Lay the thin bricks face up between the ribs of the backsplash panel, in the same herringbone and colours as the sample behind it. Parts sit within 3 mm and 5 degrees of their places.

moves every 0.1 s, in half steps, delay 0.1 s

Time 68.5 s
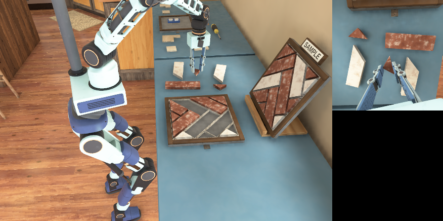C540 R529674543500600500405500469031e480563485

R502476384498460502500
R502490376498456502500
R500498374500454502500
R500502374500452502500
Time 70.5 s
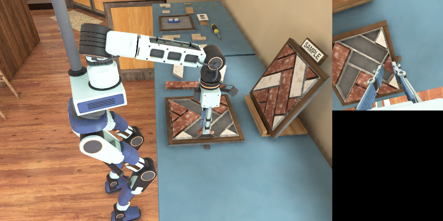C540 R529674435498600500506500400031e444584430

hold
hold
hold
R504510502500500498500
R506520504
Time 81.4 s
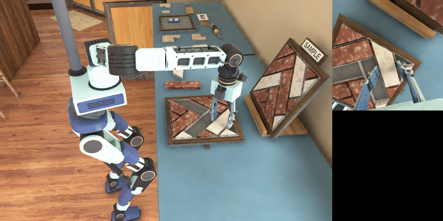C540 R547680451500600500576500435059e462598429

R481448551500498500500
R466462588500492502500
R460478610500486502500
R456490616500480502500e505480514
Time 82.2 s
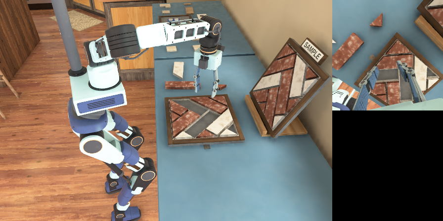C540 R533669490501600500587499451064e463587436

R456500618502478502500e540490536
R456500620502478502500e544490542
R456500620502478502500e549490550
R454500623502478500500e553492557
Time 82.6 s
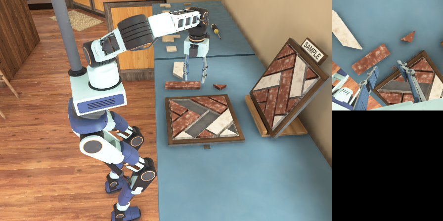C540 R523669516500600500594500466064e471584444

R456500620502478500500
R456502620502476502500
R456504618502478502500e554498579
R460508610502480500500e550504578
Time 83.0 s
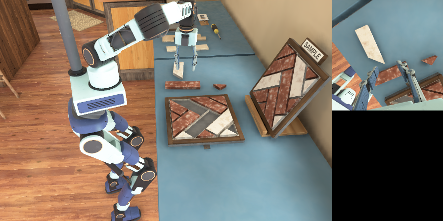C540 R513669543499600500599501483064e483581459

R465516594502484500500e542506572
R474520573502490500500e531508558
R484522547
R493522520
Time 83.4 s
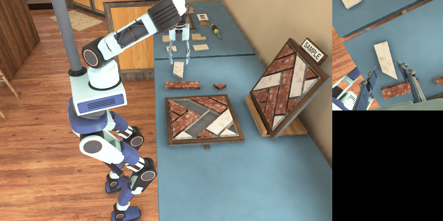C540 R507672561500600500600500493064e493582475

R498514506
R500506502
hold
hold
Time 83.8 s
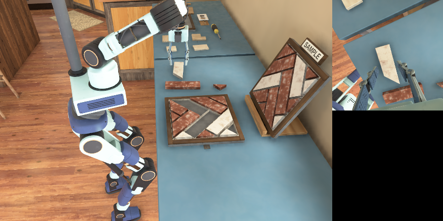C540 R506675563499600500600501493064e495583478

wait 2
R498512498
R498524498
R500528500
R500524500
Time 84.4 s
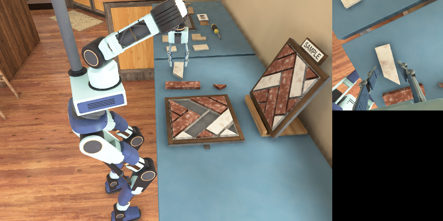C540 R506678563499600500600501493064e495584478

R500516500
R500508500
hold
hold
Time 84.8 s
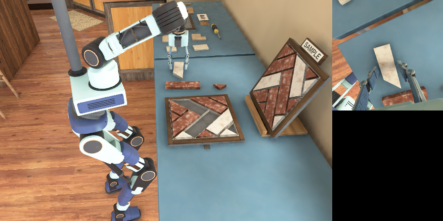C540 R506681563499600501600501493064e496585479

R500500500500500500476
hold
hold
hold
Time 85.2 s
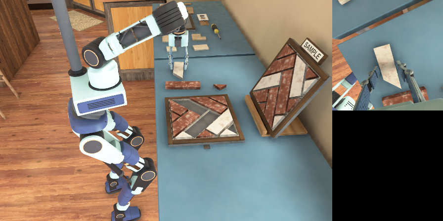C540 R506681563499600501600501493053e496585479

hold
hold
hold
hold
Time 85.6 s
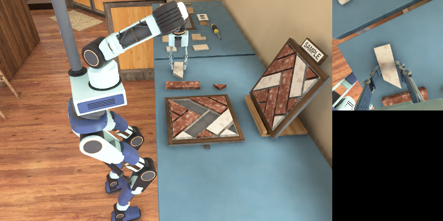C540 R506681563499600501600501493051e496585479

R500482498
R500462492500502500500
R502446466500516500500
R509444439500532500500e455470440
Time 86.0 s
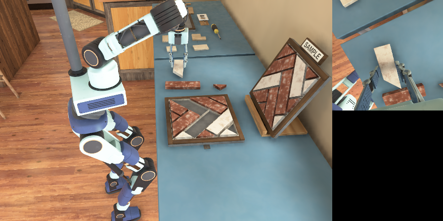C540 R506676561499600501600501491051e495583477

R512456421502552500500e446472433
R514474417500566502500
R514488417500572502500
R514494415498572500500
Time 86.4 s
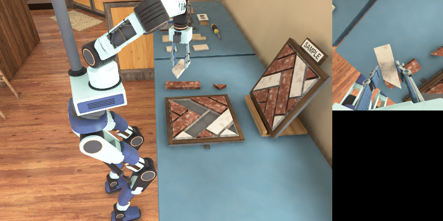C540 R509668545499600502587502452051e483577464

R514498413498572500500e438474457
R514498413500572500500e440480461
R516498413500574500500e438478467
R514498413498572500500e439476477
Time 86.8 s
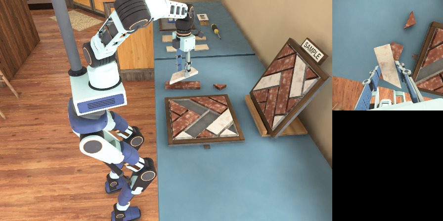C540 R512668526500600502549502413051e469571454

R514500415498572500500e443476483
R514500415500572500500e445478489
R514500415500572500500e450480493
R514500417498570500500e456482498
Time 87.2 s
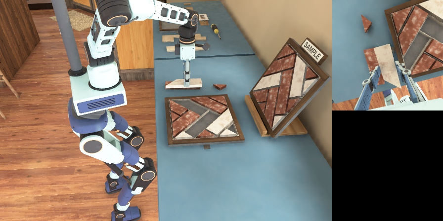C540 R514668507500600502496502400051e456566450

R516500415498570500500
R514502419498566500500
R512506425498556500500
R511510435498542500500
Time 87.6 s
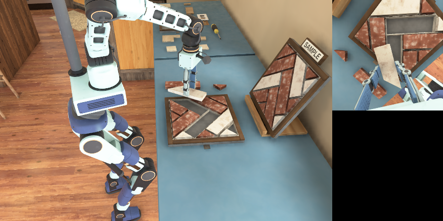C540 R517669489500600501448501415051e447563449

R508514456498524500500
R505514474498512500500
R501508490
hold
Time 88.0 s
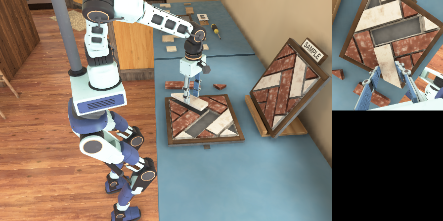C540 R519672481499600501434500425051e446563449

R500500500
R500500500
hold
hold
R500510500502500500500
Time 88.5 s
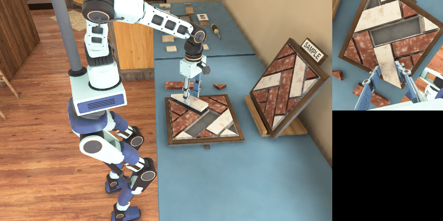C540 R519672481500600500434500425051e446563449

R500522498
R500524498
R500518500
R500512502
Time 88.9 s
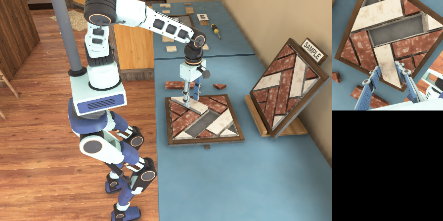C540 R519676480499600501434501425051e448564448

R500508500
hold
hold
R500502500500500500510
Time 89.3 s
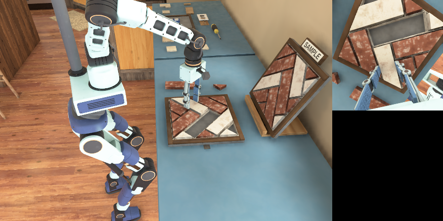C540 R519678481500600501434501425051e448565447

R500502500500500500508
hold
hold
hold
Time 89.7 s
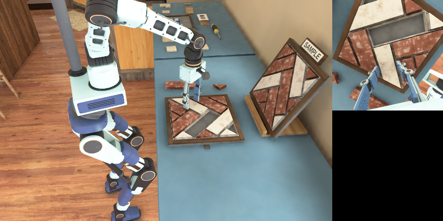C540 R519678481500600501434501425059e448565447

hold
R498480508
R497460522500498500505e488486509
R493456554500484500500e499486514
R489468589500466500500e517490521
